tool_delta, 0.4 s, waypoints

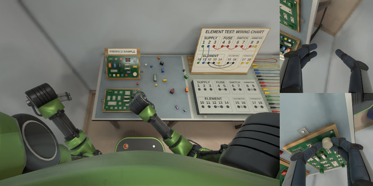R -34 797 282, -24 97 3, -33 -5 -94, 19, tips 0 -18 144, 12 20 146, -12 18 146. L -419 652 262, 3 91 42, -93 18 -33, 48, tips 0 33 145, 12 -32 147, -12 -32 147. Base. Head 0 65. Camera 796, 0 91 42, 100 0 0

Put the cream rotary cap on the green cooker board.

R498501487500500500513t500492501i500505500m500507500 L500500500t500500500i500500500m500500500 B500500500
